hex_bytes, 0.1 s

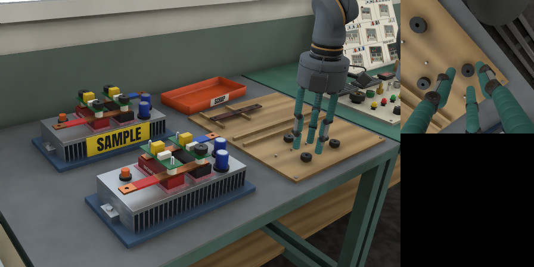R 270 439 851, 0 100 0, 63 0 -78, 41. Camera 494, 3 45 89, 100 -6 0

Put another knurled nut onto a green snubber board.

7F7805862800800800B6A
